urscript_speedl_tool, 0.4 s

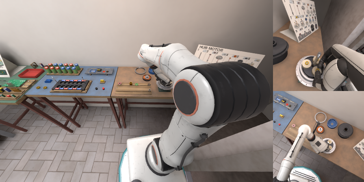R 210 489 524, 8 97 24, 94 0 -35, 2, tips 24 49 155, 26 82 157, 9 63 91, -14 61 80, -31 59 72. Base. Head -9 49. Camera 1415, 0 75 66, 100 0 0

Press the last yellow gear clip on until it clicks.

speedl(in_tool([0.001, 0.000, -0.006, -0.04, -0.03, 0.01]), a=5)
rq_move(250)
set_thumb([0.000, 0.000, 0.000])
set_index([0.000, 0.000, 0.000])
set_middle([-0.001, -0.003, 0.022])
set_ring([0.000, -0.012, 0.025])
set_little([0.003, -0.007, 0.022])
set_base([0.000, 0.000, 0.000])
set_head([0.00, 0.00])
